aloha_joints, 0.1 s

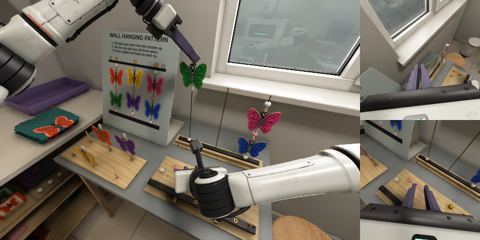R joints 90 10 -110 116 -144 74 100, 459 64 798, 64 25 -73, 36 -93 -1, 28. L joints 106 32 -75 64 -74 75 -18, 648 110 1123, 41 -56 -72, -81 -59 0, 8. Torso joints 265. Base. Camera 154 23 1248, 77 21 -60, 26 -96 0
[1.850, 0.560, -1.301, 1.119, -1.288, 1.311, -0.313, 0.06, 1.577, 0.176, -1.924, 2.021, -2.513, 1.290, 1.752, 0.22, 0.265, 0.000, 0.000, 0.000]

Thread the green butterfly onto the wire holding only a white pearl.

[1.774, 0.611, -1.314, 1.220, -1.315, 1.235, -0.295, 0.00, 1.577, 0.176, -1.924, 2.021, -2.513, 1.290, 1.752, 0.22, 0.265, 0.000, 0.000, 0.000]
